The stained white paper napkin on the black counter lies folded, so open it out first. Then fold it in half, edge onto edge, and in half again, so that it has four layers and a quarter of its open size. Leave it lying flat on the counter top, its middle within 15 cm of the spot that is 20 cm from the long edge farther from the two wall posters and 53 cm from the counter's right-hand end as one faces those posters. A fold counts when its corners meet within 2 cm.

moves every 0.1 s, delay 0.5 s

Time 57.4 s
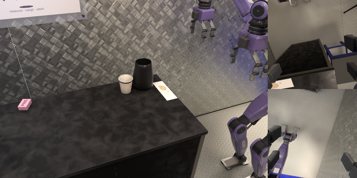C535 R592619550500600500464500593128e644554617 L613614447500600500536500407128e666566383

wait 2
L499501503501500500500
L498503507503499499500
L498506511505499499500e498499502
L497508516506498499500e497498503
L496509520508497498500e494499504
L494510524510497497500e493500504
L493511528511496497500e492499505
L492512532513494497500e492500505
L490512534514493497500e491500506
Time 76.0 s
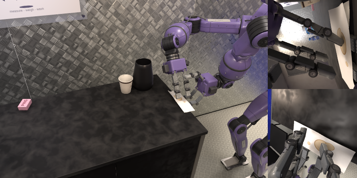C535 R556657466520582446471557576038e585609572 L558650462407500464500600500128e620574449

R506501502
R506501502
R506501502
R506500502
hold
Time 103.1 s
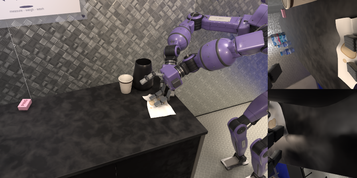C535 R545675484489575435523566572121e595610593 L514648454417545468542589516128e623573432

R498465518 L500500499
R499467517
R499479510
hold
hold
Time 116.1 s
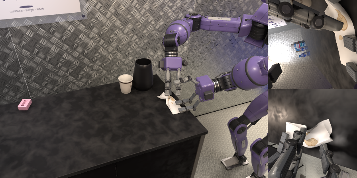C535 R545658471500584446486554583038e587606578 L547648449403523489522597503128e636573406

R496487525
R494487527
R493487525
R496493516
hold
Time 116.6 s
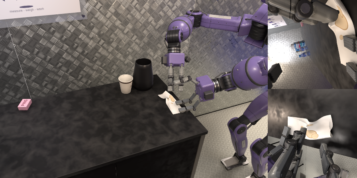C535 R549653476499584446486554583038e589603583 L547648449403523489522597503128e636574406

hold
hold
R494500490498503502500
R489501481495507505500
R488502477495508506500
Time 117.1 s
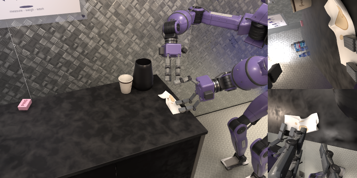C535 R546647487500584445486554583038e593600591 L547648449403522489522597503128e636574406

R488502478496508506500e496499492
R487504478497508504500
R487508479498509502500
R486511479499509500500
R487511481500509500500
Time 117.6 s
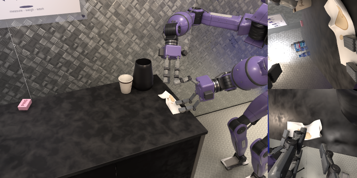C535 R543648482493581442489557581038e593601589 L547648449403523488522597503128e636574406

R492514488
R497515495
R499512500
R500507500
R500504500
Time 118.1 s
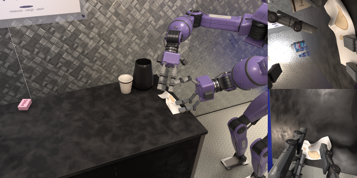C535 R536652470480579442499559580038e589602582 L547648449403523488522597503128e636573406

R500503500
R500502500
R500502501500501500500
R502502503500504500500
R504502506500507500500 L500501500
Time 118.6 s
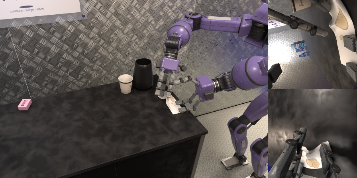C535 R535658468478579442501559581038e587606578 L547648449403523488522597503128e636573406

R506501507500508500500 L502501501
R507500507500507500500 L504501502
R509500506500504500500 L507501503
R509501504 L508500503
R506501502 L506500502
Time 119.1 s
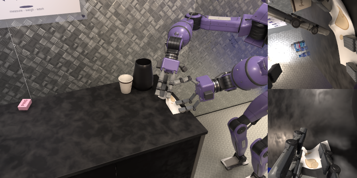C535 R536658469476579443505559580037e588606579 L547648449403523489522597503128e636573406

hold
R500500500
Re500496501
hold
hold
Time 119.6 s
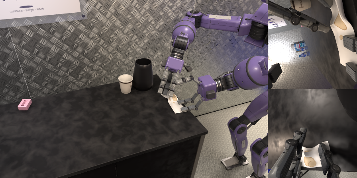C535 R540658472471579446511559580037e590604583 L550648450403523489522597503127e636573406

hold
R499495501500498500500 L499494500500499500500
R500490503499496500500 L498488501500497500500
R500487510496494498500 L491484505500493498500
R501489517492492496500 L485485509501489496500
